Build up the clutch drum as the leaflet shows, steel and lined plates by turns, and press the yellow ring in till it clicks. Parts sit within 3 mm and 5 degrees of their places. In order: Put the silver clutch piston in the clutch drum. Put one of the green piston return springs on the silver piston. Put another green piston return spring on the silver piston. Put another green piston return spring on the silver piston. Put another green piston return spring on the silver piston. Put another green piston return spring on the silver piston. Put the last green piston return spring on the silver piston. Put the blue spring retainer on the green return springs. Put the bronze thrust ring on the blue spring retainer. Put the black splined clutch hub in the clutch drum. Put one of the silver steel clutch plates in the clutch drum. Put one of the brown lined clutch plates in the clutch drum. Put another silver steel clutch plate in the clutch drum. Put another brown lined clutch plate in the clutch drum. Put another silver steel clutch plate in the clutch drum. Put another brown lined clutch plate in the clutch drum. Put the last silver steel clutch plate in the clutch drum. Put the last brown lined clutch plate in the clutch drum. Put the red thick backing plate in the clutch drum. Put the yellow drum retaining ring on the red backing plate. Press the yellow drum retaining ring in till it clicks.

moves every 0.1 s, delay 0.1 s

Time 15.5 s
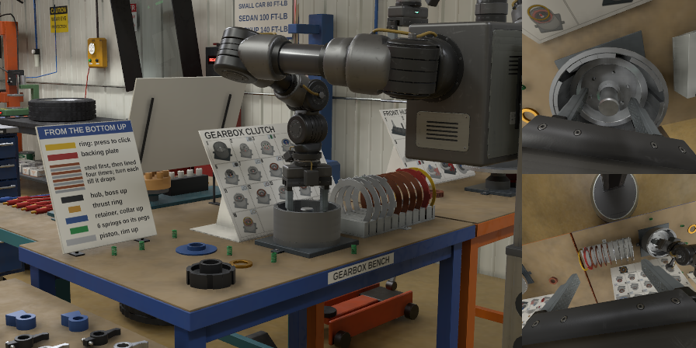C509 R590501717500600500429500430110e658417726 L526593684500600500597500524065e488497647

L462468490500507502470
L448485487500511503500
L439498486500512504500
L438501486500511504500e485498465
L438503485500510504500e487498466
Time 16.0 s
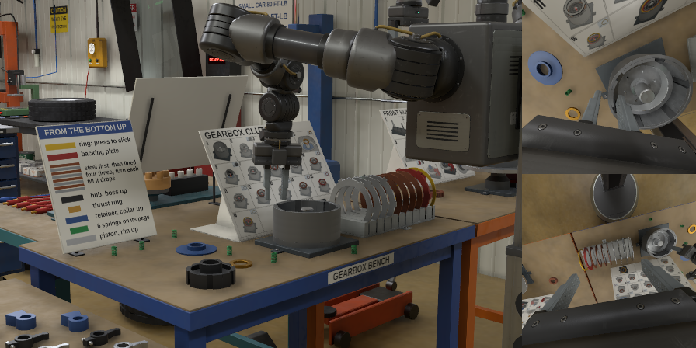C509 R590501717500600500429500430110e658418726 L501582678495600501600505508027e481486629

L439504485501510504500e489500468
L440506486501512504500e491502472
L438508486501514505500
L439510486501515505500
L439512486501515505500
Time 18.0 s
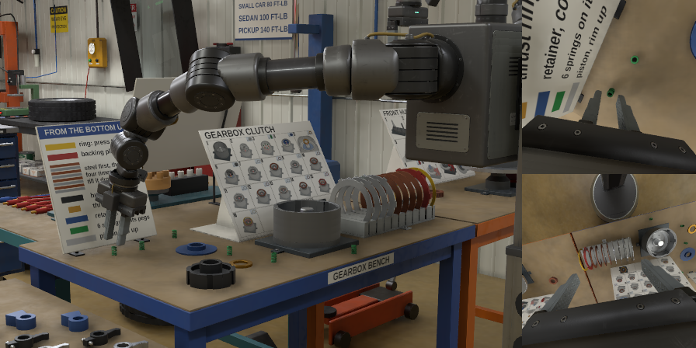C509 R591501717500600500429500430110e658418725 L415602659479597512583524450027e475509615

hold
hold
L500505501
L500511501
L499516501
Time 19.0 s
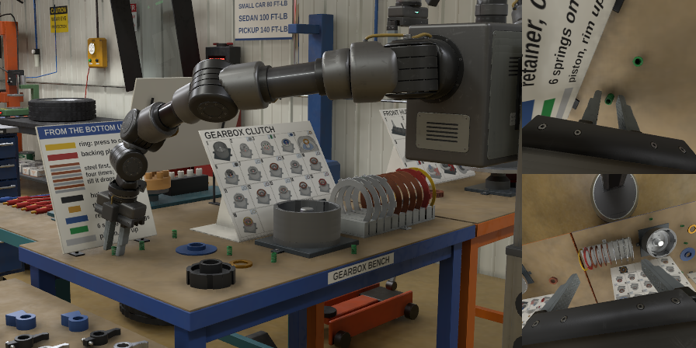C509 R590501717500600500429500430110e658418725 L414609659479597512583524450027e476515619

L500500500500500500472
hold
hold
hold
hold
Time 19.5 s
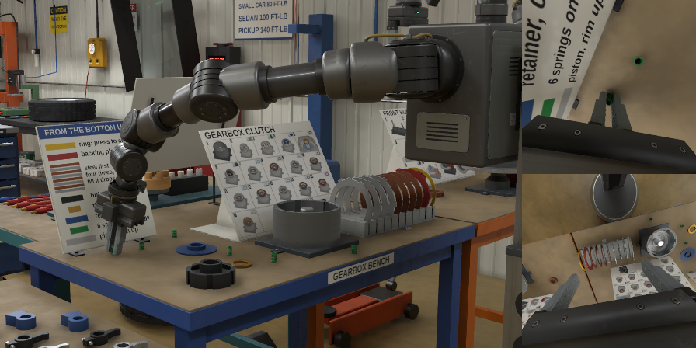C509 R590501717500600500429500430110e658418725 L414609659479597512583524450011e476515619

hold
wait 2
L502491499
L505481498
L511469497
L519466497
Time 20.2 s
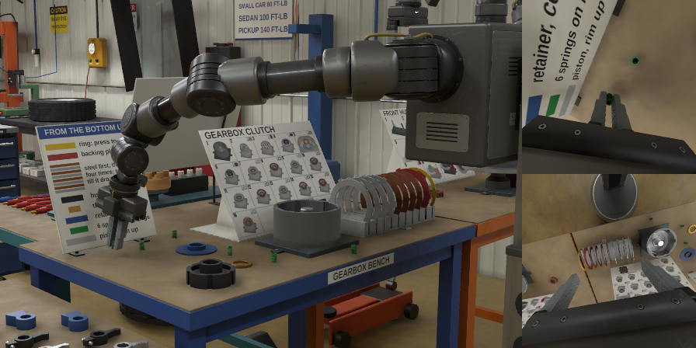C509 R590501717500600500429500430110e658418725 L416603659479597513583524450011e475509614

L534470501499502498500
L548479506498504497500
L557486510497505496500e499479487
L558487511497504496500
L559488510497504496500
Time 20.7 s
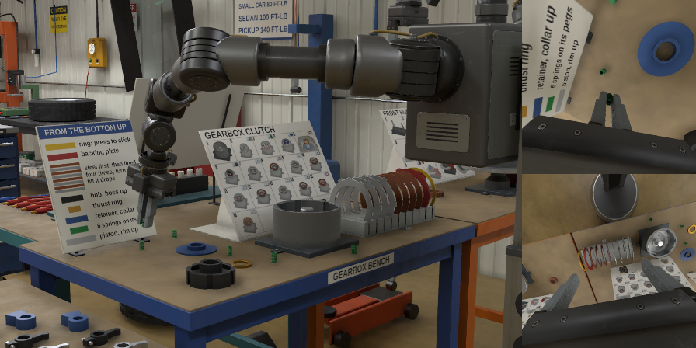C509 R590500717500600500429500430110e658418725 L438592662483598511581520445011e473498604

L559488510497504496500
L558488510497505496500
L559488511497505495500
L559489511496505495500
L559490511496505495500e504489520
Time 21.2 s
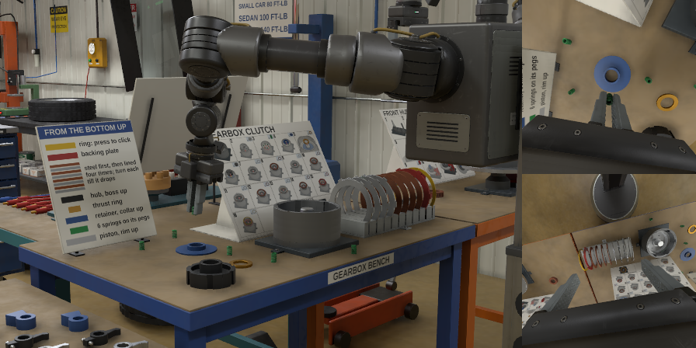C509 R590500717500600500429500430110e658418725 L466586667489599507577513438011e474493606

L560491511496505496500
L560493511497505496500
L559495511498504496500
L557497510498503497500
L554498509498503497500e510496532
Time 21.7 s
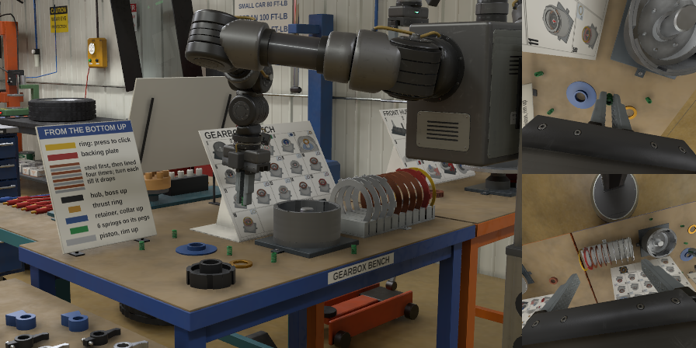C509 R591501717500600500429500430110e658417726 L494582672495600504573506432011e476490618

L550500509497504497500
L544500508498503497500
L538500507498503497500e511495526
L531501505e512491524
L523502503499502498500e510491518
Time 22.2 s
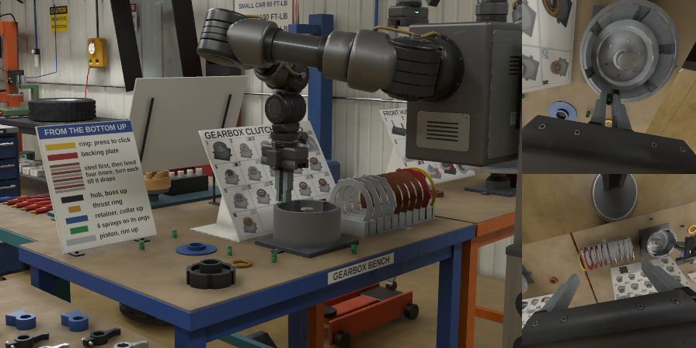C509 R591501717500600500429500430110e658418725 L515582676499600500570501428011e482487632

L515505502
L507508501
L502506501
L500503500
hold
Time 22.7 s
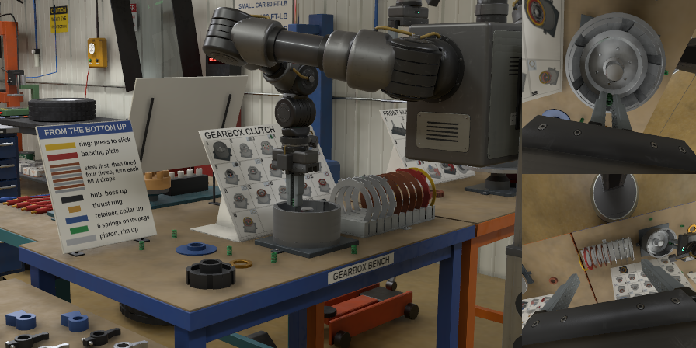C509 R590500717500600500429500430110e658418725 L519585677500600500569500428011e483488636

hold
hold
hold
hold
L500512500
L501524501
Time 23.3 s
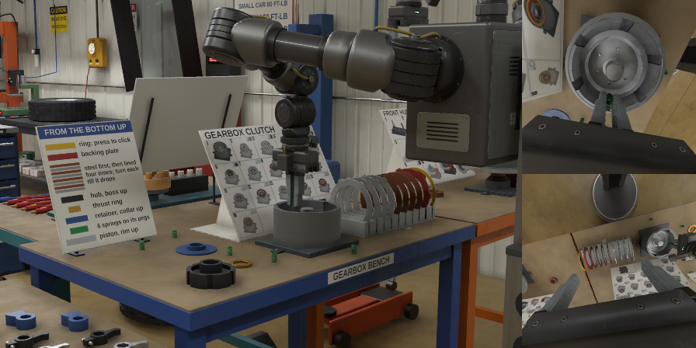C509 R591501717500600500429500430110e658418725 L519585677500600500569500428011e483488636

L501532500
L500531501
L500525500
L501518500
L501513500
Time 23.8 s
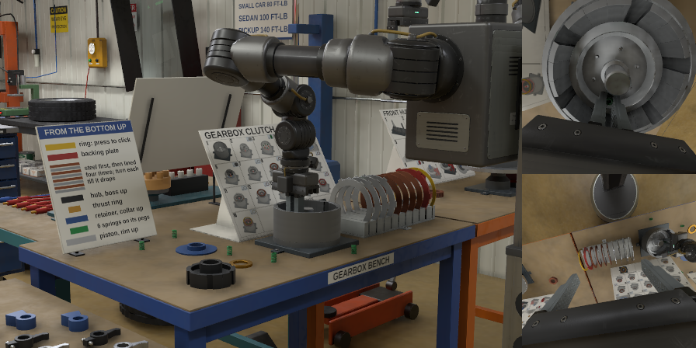C509 R590501717500600500429500430110e658418725 L519599677500600500569500428011e483500638

L500510500
L500507500
hold
hold
L500502500500500500510
hold
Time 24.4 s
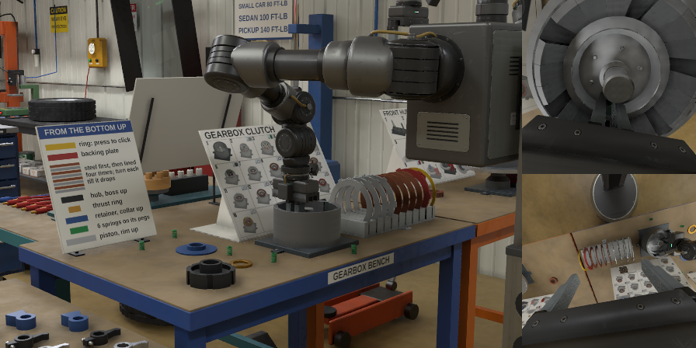C509 R591500717500600500429500430110e658418725 L519602677500600500569500428011e483502638

hold
hold
hold
hold
hold
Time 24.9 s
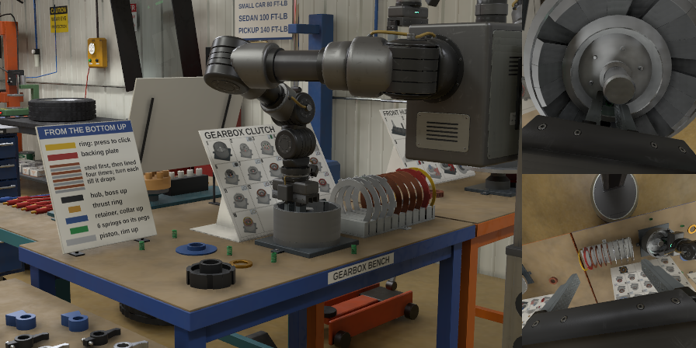C509 R591501717500600500429500430110e658418725 L519603677500600500569500428021e483502638

hold
L500483500
L500465500500500500507e501470498
L497450501
L492449501
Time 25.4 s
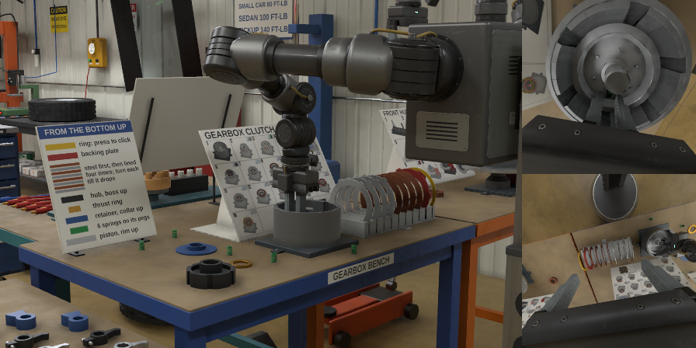C509 R590500717500600500429500430110e657417726 L519591677500600500569500428028e483493637

L474463503501502501500
L454482506503504502500
L441496507504505503500
L439500508504505503500
L439500508504506504500e494499481
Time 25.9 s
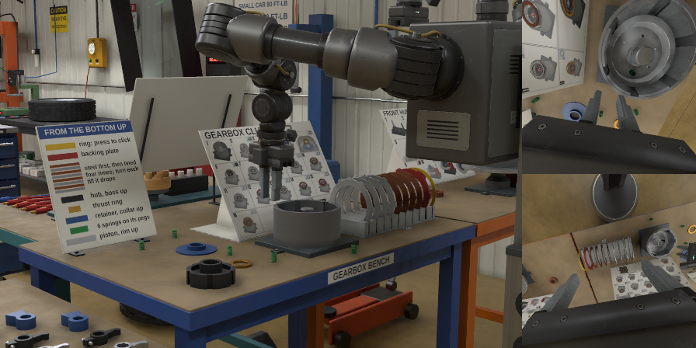C509 R590501717500600500429500430110e658417726 L498582680497600505565506424028e479487625

L440500508504506504500e495499483
L441499508504505504500e496501487
L440500509505505503500e496504489
L440504510505505503500
L441508514505506504500
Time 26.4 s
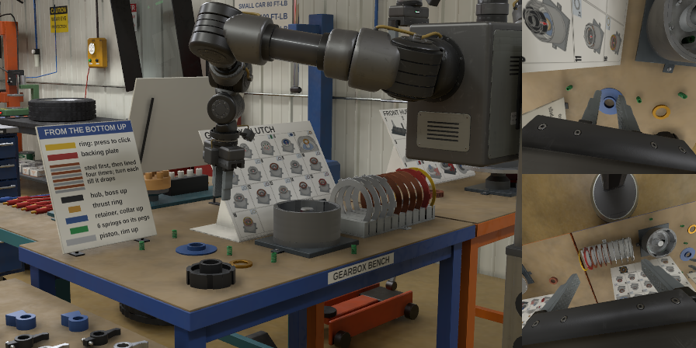C509 R591501717500600500429500430110e658418725 L469582684493599512557514419028e477488619

L447517520505506504500
L455526526504505504500
L464533529504505504500
L471535529504505504500
L481534522
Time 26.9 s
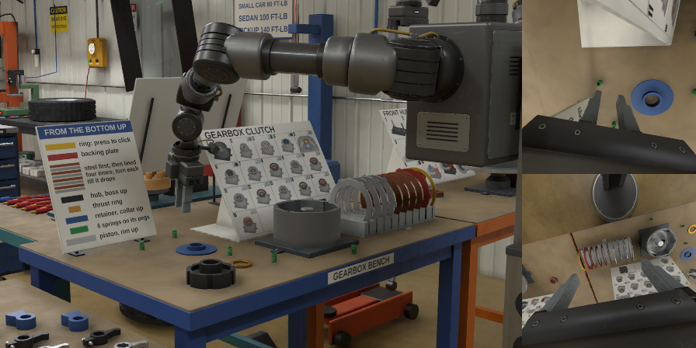C509 R591500717500600500429500430110e658418725 L449592694490598519549521416028e479497627

L489531515
L495520508
L499509503
hold
hold
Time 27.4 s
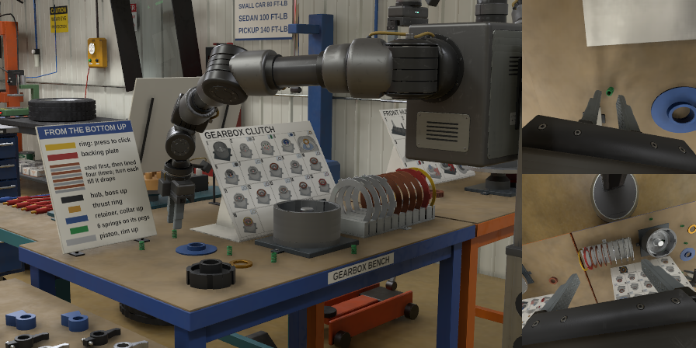C509 R591501717500600500429500430110e658418725 L445602699489597521547524415028e482507636

hold
hold
L500506502
L500512503
L500516503
L499514502
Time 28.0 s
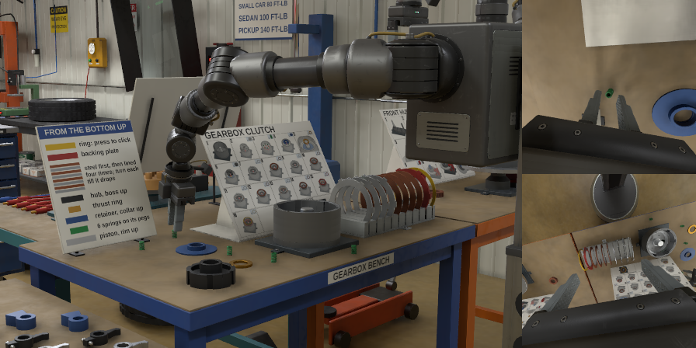C509 R591501717500600500429500430110e658418725 L445605700489597521547524415028e483510638

L499510502
hold
hold
hold
L500500500500500500472
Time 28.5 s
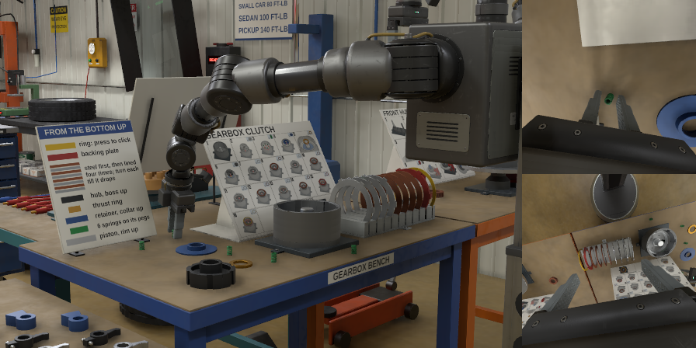C509 R591500717500600500429500430110e658418725 L444608700488597521547524415028e484513639

hold
hold
hold
hold
hold
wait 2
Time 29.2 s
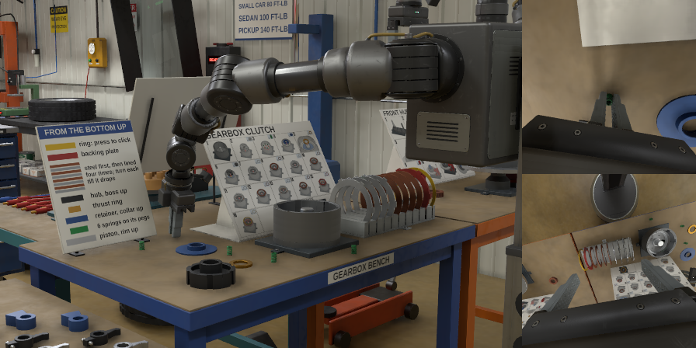C509 R591500717500600500429500430110e658418725 L444608700488597521547524415011e484513639

hold
hold
L501491498
L503481495
L507468490
L513464486500501500500
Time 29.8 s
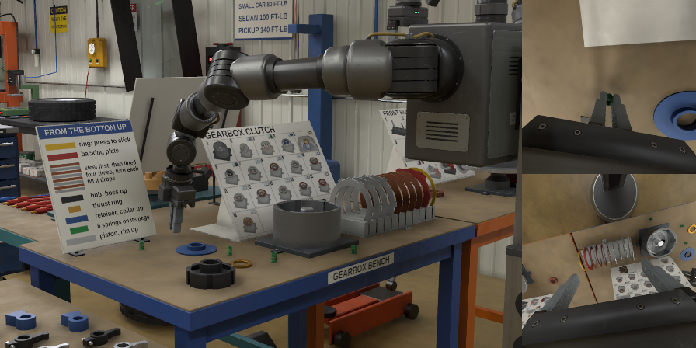C509 R590501717500600500429500430110e658418725 L445604699488597521547524415011e483510637

L522467480498506500500
L532474475496512499500
L540478470495516499500
L544479469495517499500
L549480470494517499500
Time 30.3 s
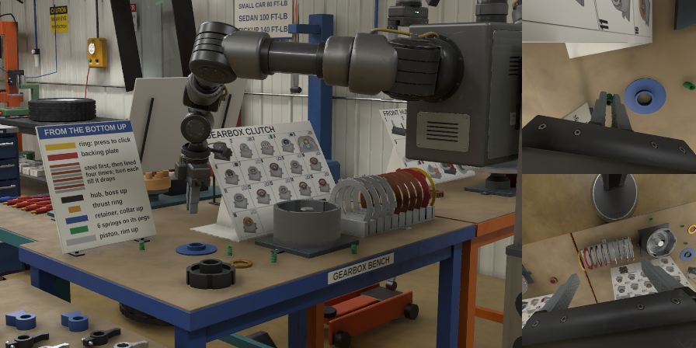C509 R591501717500600500429500430110e658418725 L459590688491598518533520408011e477496623

L553482474493518498500
L556485483493519498500
L559489491493519498500e506483512
L560494501493518499500
L559496507494518499500
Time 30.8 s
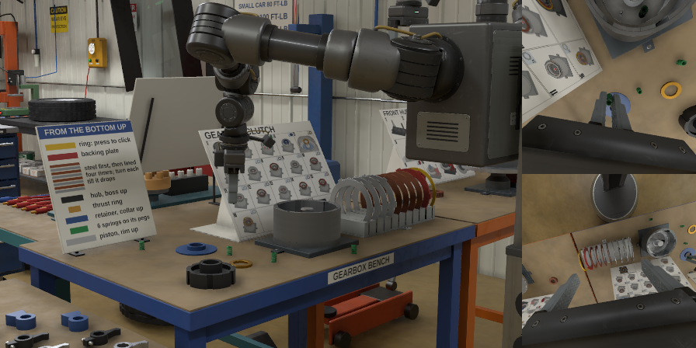C509 R590500717500600500429500430110e658418725 L488582679497600509501509400011e478486620

L555499511494517499500
L550500512495515499500
L544501511496512499500
L537500510497510499500
L528501507497508499500
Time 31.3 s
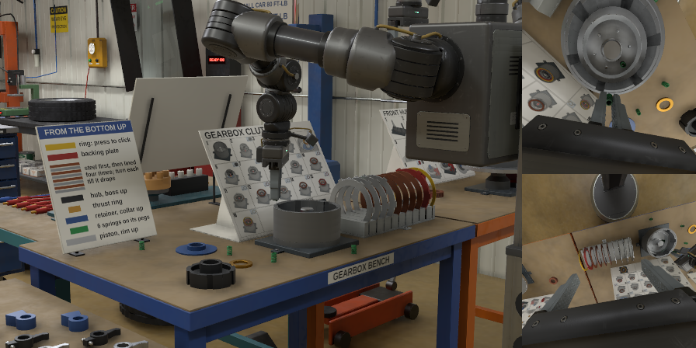C509 R591501717500600500429500430110e658418725 L511582685499600502478502402011e484484636

L520502505498507499500e510497517
L511505503e506499510
L506507502e503502506
L502507500e501505503
Le500503501
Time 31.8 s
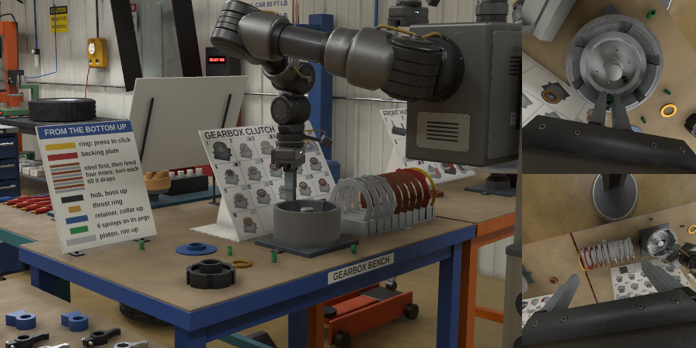C509 R591501717500600500429500430110e658418725 L517584686500600500472500404011e487484642

hold
hold
hold
L500511500
L501524500
L501533500
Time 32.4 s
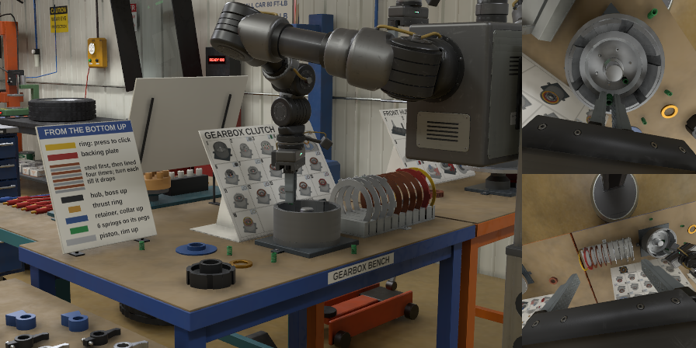C509 R591500717500600500429500430110e658418725 L517587686500600500472500404011e487488643

L501532501
L500525500
L501517500
L501512500
L501510500
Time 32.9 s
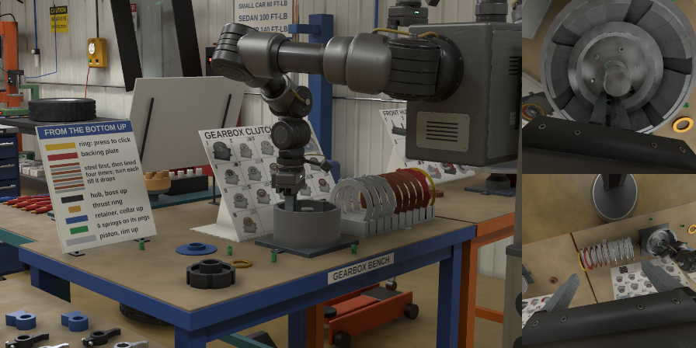C509 R590501717500600500429500430110e658418725 L517599687500600500472500404011e487496645

L500508500
L500504500500500500500
hold
hold
L500501499500500500510
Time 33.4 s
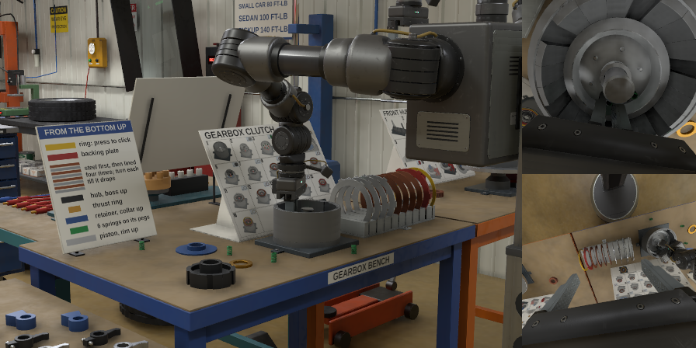C509 R591501717500600500429500430110e658418725 L517602687500600500472500404011e487499645

hold
hold
hold
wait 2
L500483500
L499466500
